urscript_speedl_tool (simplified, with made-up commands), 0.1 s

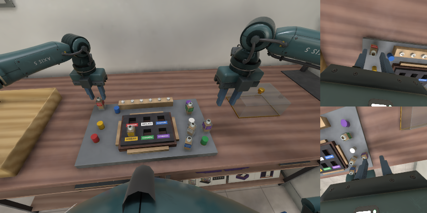R 219 319 339, -1 100 0, 100 1 9, 34. L -258 383 438, 0 100 0, 100 0 -1, 38. Base. Camera 478, 0 71 70, 100 0 0

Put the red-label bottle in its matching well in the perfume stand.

right: speedl(in_tool([0.000, 0.000, 0.000, 0.00, 0.00, 0.00]), a=5)
right: rq_move(175)
left: speedl(in_tool([0.001, -0.002, 0.059, 0.00, 0.00, 0.00]), a=5)
left: rq_move(168)
set_base([0.000, 0.000, 0.00])
